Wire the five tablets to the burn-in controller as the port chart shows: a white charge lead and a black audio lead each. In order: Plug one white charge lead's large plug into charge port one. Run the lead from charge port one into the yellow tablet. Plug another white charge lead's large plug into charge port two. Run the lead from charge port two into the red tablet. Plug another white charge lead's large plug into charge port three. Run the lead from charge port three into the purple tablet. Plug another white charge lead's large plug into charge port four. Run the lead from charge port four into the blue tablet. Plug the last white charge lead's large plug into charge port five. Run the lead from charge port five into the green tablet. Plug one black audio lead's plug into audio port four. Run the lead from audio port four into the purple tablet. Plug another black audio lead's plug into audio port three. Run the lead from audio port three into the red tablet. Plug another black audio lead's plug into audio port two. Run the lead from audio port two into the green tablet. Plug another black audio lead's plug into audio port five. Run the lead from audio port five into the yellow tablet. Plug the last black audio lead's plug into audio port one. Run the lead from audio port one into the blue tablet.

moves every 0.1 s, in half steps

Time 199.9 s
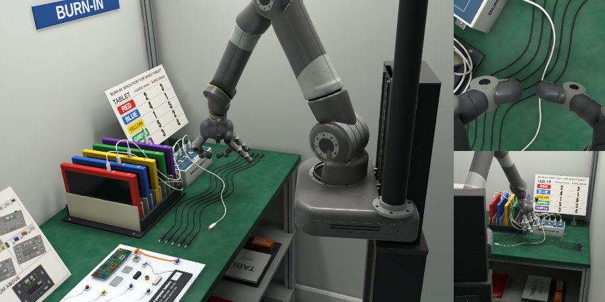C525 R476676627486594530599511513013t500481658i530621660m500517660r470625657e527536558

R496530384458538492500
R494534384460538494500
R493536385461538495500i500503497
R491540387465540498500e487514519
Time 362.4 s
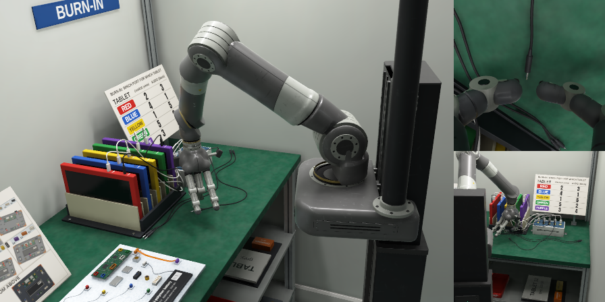C525 R460698598500600495533496406014t500480658i530624658m500517660r470623658e486561534

Rt500503499i500499500m500495498r500501499
Rt500503500i500501499m500498500r500502498
Rt500503499i500500499m500495498r500500499
Rt500501501i500504497m500501501r500502498
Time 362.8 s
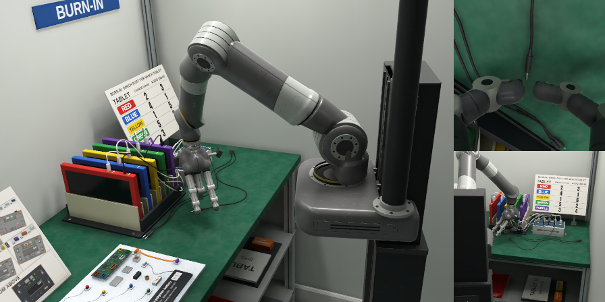C525 R460698598500600495533496406006t500484657i530621660m500513659r470621660e486561534

Rt500502499i500502498m500496498r500501499
Rt500499500i500505496m500502501r500503497
Rr500505496
Rt500499501
R502504501
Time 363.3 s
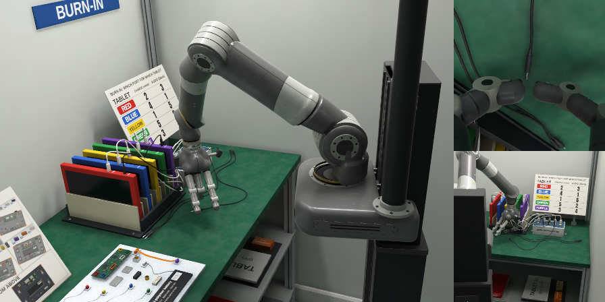C525 R460698598500600495533496406007t500483657i530624657m500514659r470622660e486561534

R506522500500496500500
R512542502500492500500
R514550503500492500500
R514548503500492500500
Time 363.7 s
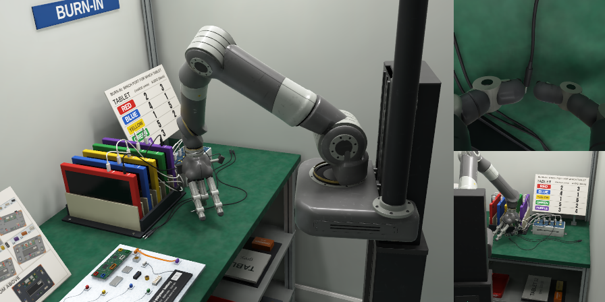C525 R463706598500600495538496407008t500483658i530625657m500514660r470623659e483565537

R508536501
R502522501
R500512500
R500508500
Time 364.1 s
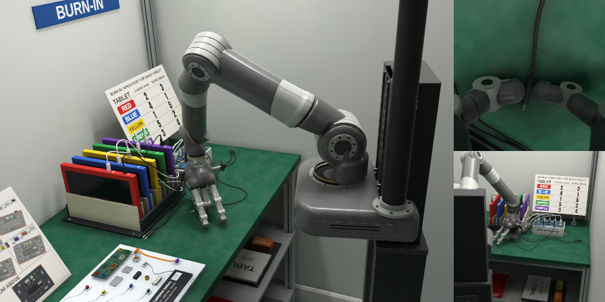C525 R464712598500600495540496408008t500483658i530625657m500514660r470623659e481568540

hold
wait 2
Rt500506500m500496501r500502498
hold
Rm500495500
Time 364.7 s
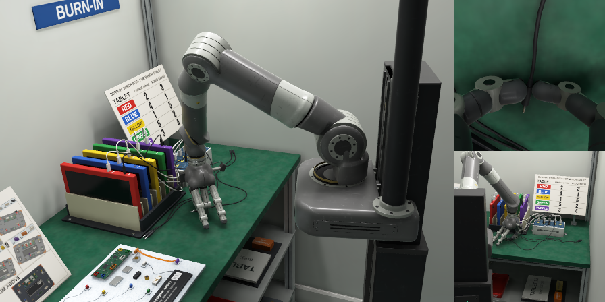C525 R464712598500600495540496408003t500486658i530625657m500513661r470623659e481568540

Rt500500499i500499500m500499499r500502498
R501500498496500499500t500502498i500497502m500494496r500501499
R500498500492500497500t500503498i500495504m500493496r500499500
R499488502492500497500
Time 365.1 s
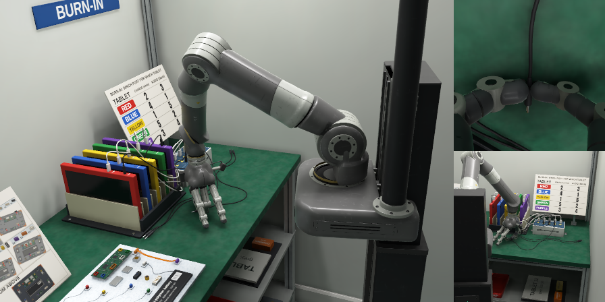C525 R464712598501600493540493408001t500487658i530622658m500511660r470621660e481569541

R499476502494500498500i500497503r500499500
R500468500t500504498i500496504m500494497
R500470500t500504497i500495504m500493496r500503498
R500482500
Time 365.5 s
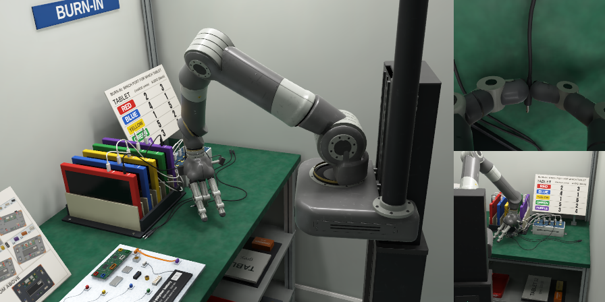C525 R463706598502600490540490409001t500487658i530618663m500511660r470615665e483566540

R500494500t500505497m500491496r500503497
Rt500506497i500497502m500491495
hold
R500498500t500507496i500496502m500489494r500502498
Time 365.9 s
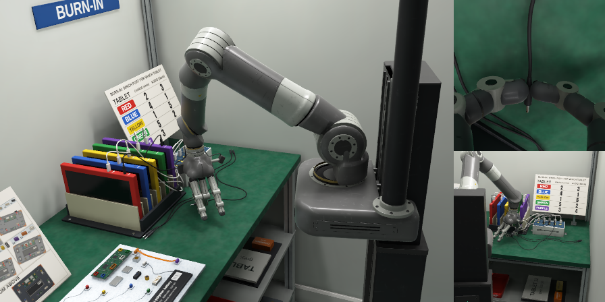C525 R463705598502600490540490409001t500487658i530614665m500511660r470613666e483565540

R500486500504492506500
R503472499510480514500t500508495i500497502m500487493r500504497
R504456499518470521500
R502446501526466524500t500509495i500498502m500486492r500504497
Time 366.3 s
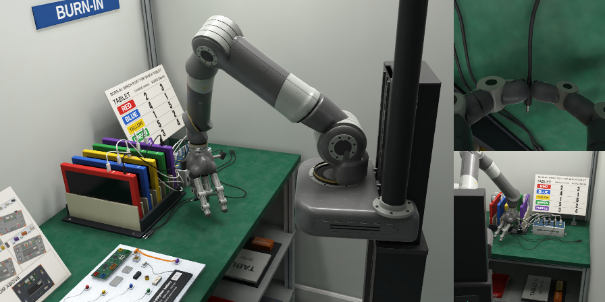C525 R464700599493600498552502415001t500487658i530610667m500511660r470613667e490556539

R500440500535464521500
R498438499542466519500t500510494i500497502m500485491r500501499
R496450499540476514500i500497502m500484490
R500464500532486507500
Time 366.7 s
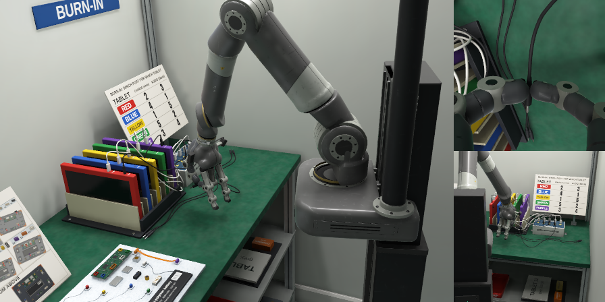C525 R463687599477595522569532435001t500487658i530608670m500511660r470612668e508541535

R497472501526490505500t500511493i500497501m500482489r500502498
R498474499526490505500
R499466502533488503500t500512492i500498501m500481488r500502498e552476522
R494452504545486503500i500498501e534482493
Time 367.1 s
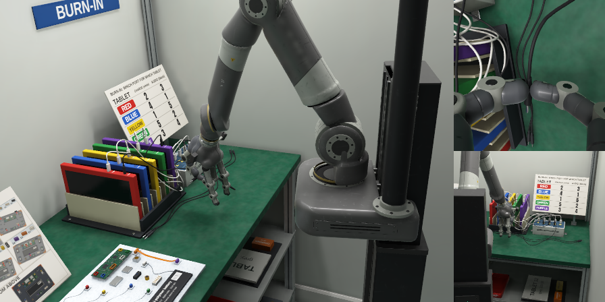C525 R463680600471587540573547450000t500487658i530605671m500511660r470608670e519535538

R485444499556486503500t500513492i500498502m500480487r500504497e512490470
R483442500561486500500
R483442505565488497500t500514491i500497502m500479486r500504497
R481444506565488495500m500478485
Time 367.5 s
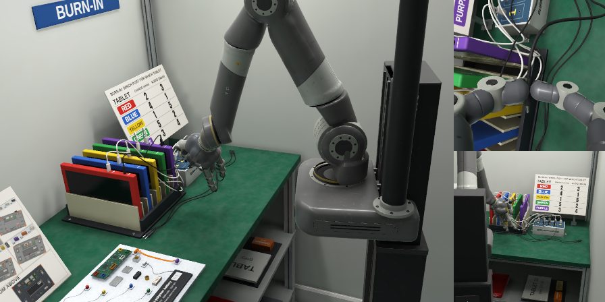C525 R459666601465562570577562483000t500487658i530603673m500511660r470607671e519534531

R477446505564486493500
R474446508565486491500t500515490i500497501m500476484r500504498
R471448511563482488500
R466450512562478486500t500515489i500497501m500475483r500503498
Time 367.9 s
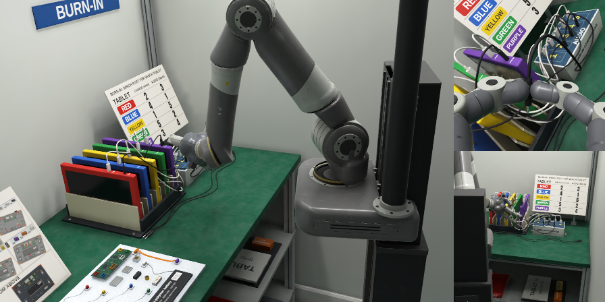C525 R454654603458528587581554522000t500487658i530599674m500511661r470608670e507541523

R463452515558476484500t500516489i500498501m500475482r500499500
R454458516555470483500t500516488i500498501m500474481r500497502
R447466519552464480500
R436478526544460477500i500498501r500495503
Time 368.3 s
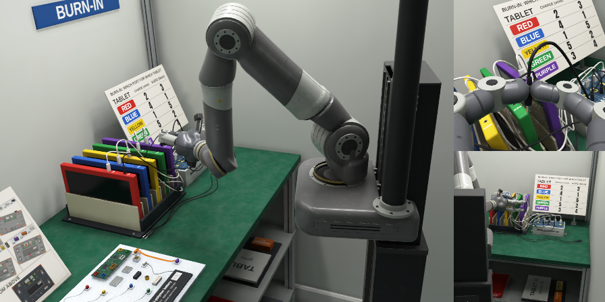C525 R444643607441500581578526557000t500487658i530597675m500511661r470607671e496550520

R433496529536460476500i500498501r500497502
R438520527526466480500
R448536522516474484500
R462538517508484490500
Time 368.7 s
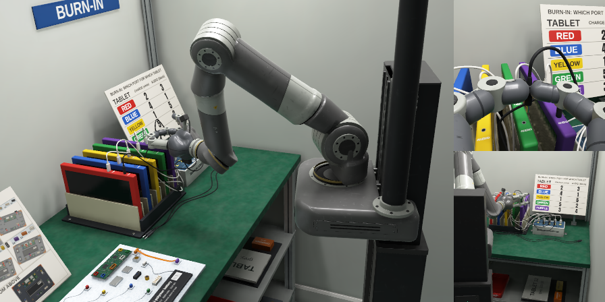C525 R431645611424495564564503577000t500487658i530595676m500511661r470604673e486560527

R478530514505492493500
R490514505r500501499
R497504501
hold
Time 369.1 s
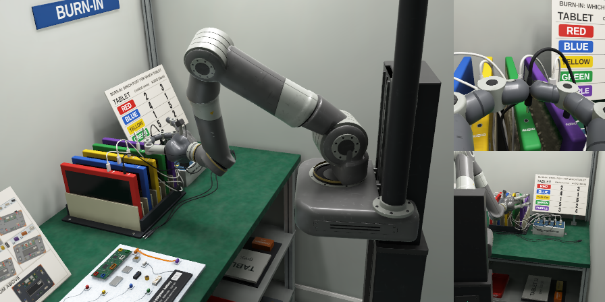C525 R427650613420496560560498580000t500487658i530595676m500511661r470604672e483564529

Rr500498501
hold
Rr500496502
hold
R501504498
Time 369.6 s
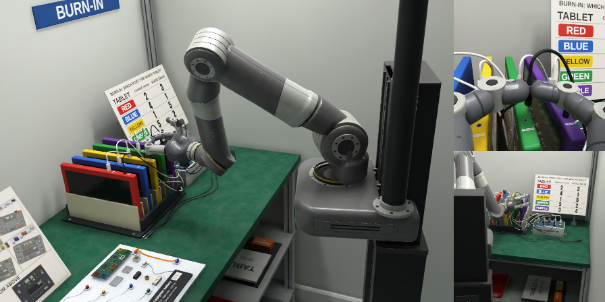C525 R427650613420496560560498580000t500487658i530595676m500511661r470601674e483564529

R502510494r500497501
R502512494
R502508501r500497501
R499506502r500496501
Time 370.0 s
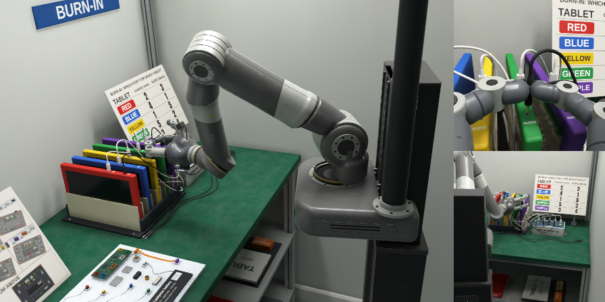C525 R427652612420496560560498580000t500487658i530595676m500511661r470598675e482565529

R497506501
R497510501
R500512500
R503510499
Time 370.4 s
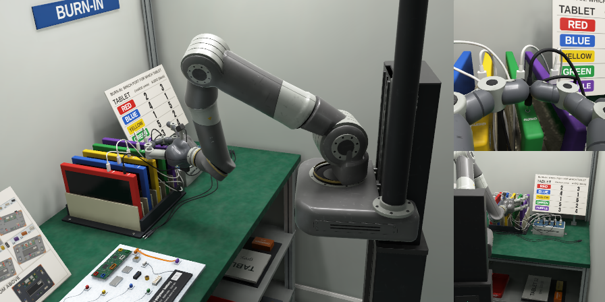C525 R427654613420496560560498580000t500487658i530595676m500511661r470594676e481567529

hold
hold
R502512501
R503518499
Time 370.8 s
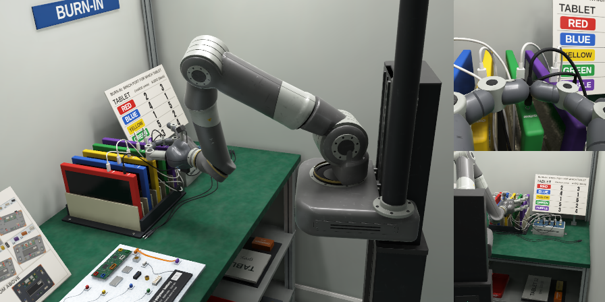C525 R427655613420496560560498580000t500487658i530595676m500511661r470594676e480568530

R503520499498500499500
R503520499
R500520500
R501518498
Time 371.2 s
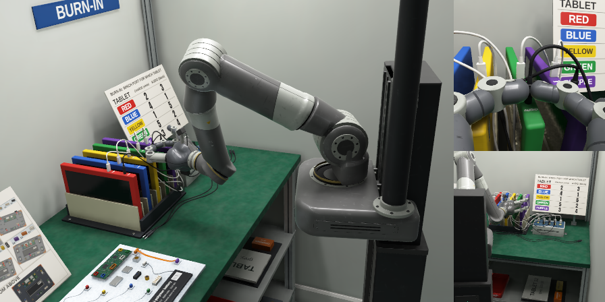C525 R427657613420496560560499580000t500488658i530595676m500511661r470594676e479570530

R503506499
R503500499
hold
hold
R503498499t500515490i500502499m500475483r500503499
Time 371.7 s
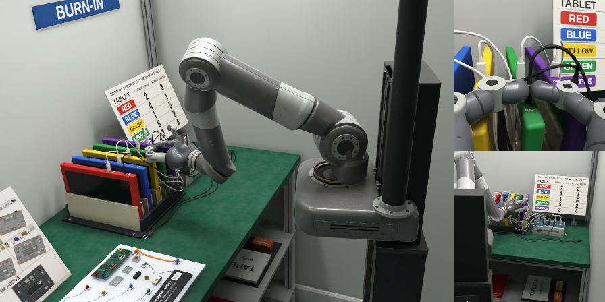C525 R427657613420497560560499580000t500488658i530595676m500511661r470594676e479570530

R503496499t500508494i500514493m500486490r500514493
Rt500499498i500521488m500499497r500519490
R501494498t500496499i500517490m500504499r500522486
R501494498t500495499i500516489r500518487
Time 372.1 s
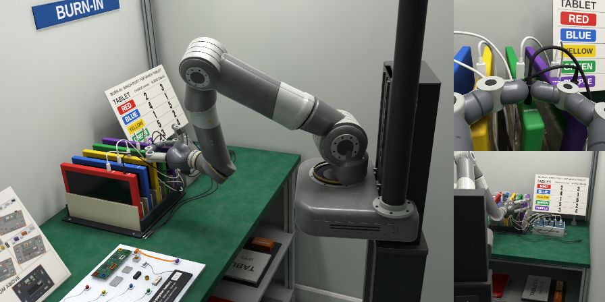C525 R427657613420497560560499580002t500486657i530613667m500512659r470612667e480569530

R503494497t500496500i500512490m500504500r500513490
R506494496t500498501m500502501
R511490493
R520482486
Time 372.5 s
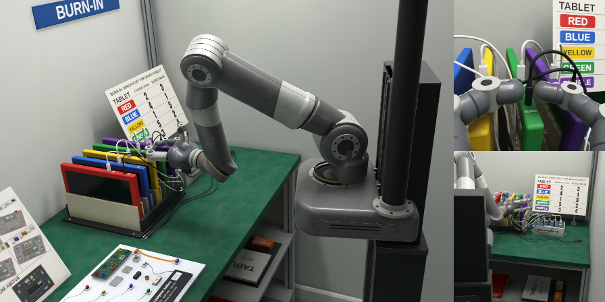C525 R428655611420497560560499580009t500483658i530624657m500515660r470625657e481567530

R527474482m500499500
R525472488505504491500e526464475
R523474500510510478500
R524468515513514464500
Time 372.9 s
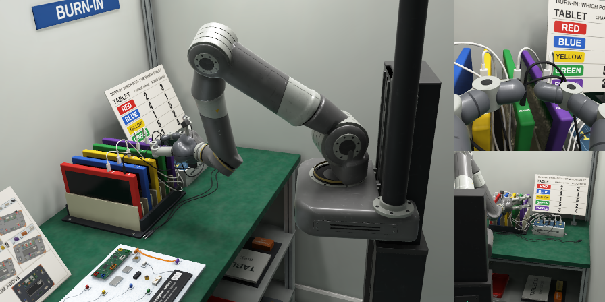C525 R434649609422501562562491578009t500483658i530625657m500515660r470625657e487559525

R531462532511518455500
R535464546506518451500
R534468554500516451500
R533472558496514452500
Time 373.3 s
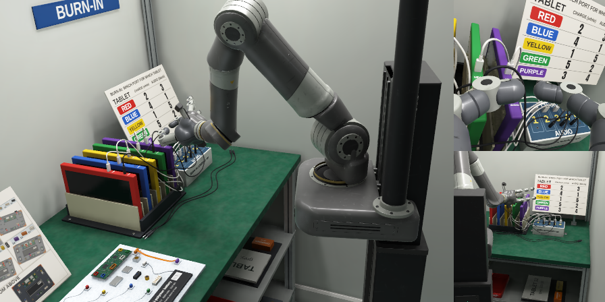C525 R441642619434522572563464569009t500483658i530625657m500515660r470625657e505542521

R534474561491512452500e590444521
R535476563489510454500e577456527
R537480570486506455500e555472524
R535486569484502454500e531486521
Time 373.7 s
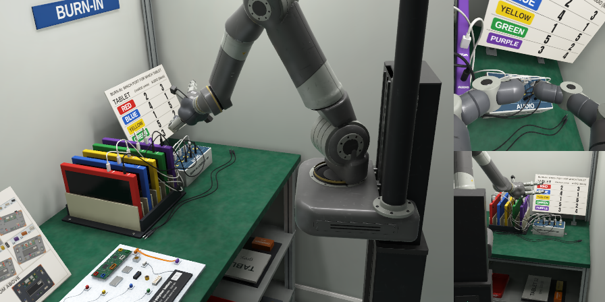C525 R449637633451547573552449568009t500483658i530625657m500514660r470625657e521533526

R533488569482500455500
R536492574479496457500
R537494576477492456500
R540500580477490458500e470518555
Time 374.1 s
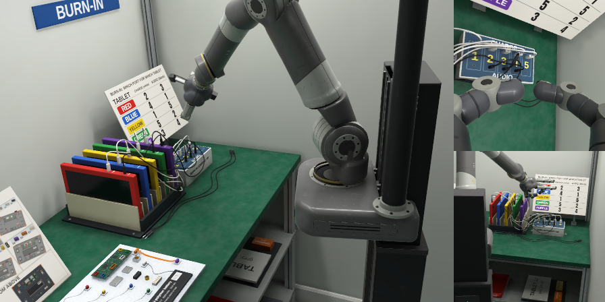C525 R457636649469571563531445577008t500483658i530625657m500514660r470625657e520534533

R539502577476486460500e460528560
R538508573476480460500e455536569
R539512575476474460500e453546579
R541518578477470462500e461552592
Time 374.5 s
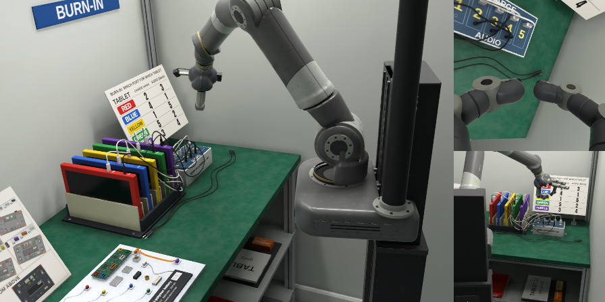C525 R467638666485588546503454589008t500483658i530625657m500514660r470625657e511541549

R542526578478464465500e474556603
R543530577478458465500
R542536574481454468500
R540542573484450473500
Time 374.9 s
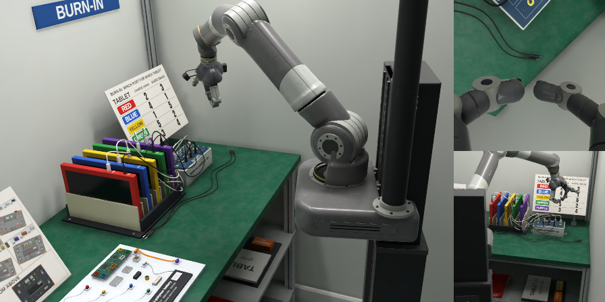C525 R476644683499596528464474589008t500483658i530625657m500514660r470625657e507555572

R541548570487446476500
R541556565488444479500
R538564560491444484500
R535572557493442489500
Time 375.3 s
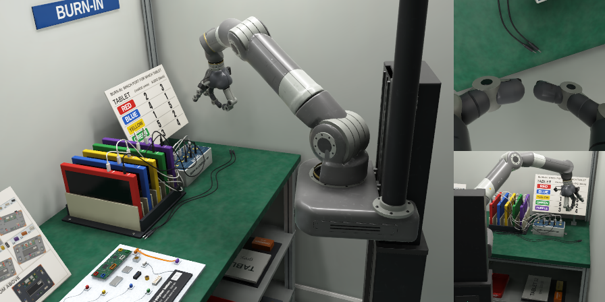C525 R485657697505598519427491567008t500483658i530625657m500514660r470625657e511570592

R535580552496442494500
R533590545497444497500
R527600539497446501500
R521606531497450503500
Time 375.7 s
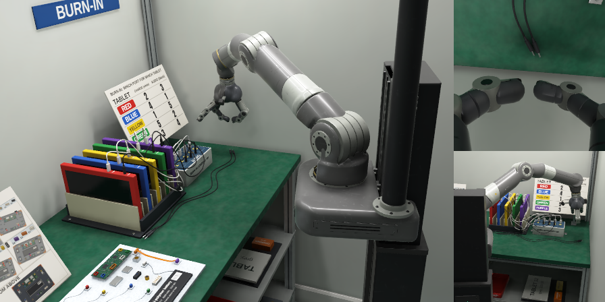C525 R492674707502599516406496535008t500483658i530625657m500514660r470625657e518583605

R514600520499460504500
R507584511500472506500
R501560504501482504500
R500540500501488503500
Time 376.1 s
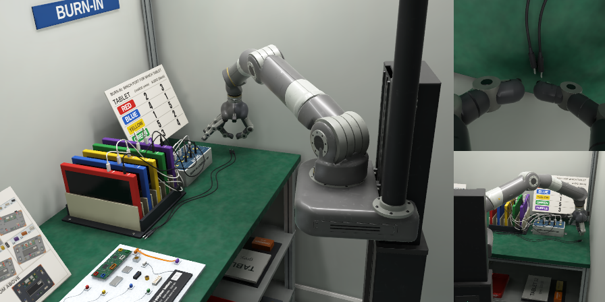C525 R495696711495599514400494507008t500483658i530625657m500514660r470625657e523594612

R498520499
R500506500
hold
hold
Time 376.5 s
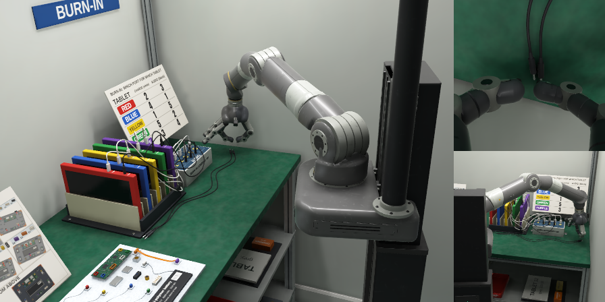C525 R495699711494599514400493504008t500483658i530625657m500514660r470625657e524595612

R498518493495504502500
R498540487490506505500
R499550485487508506500
R498546487487506506500
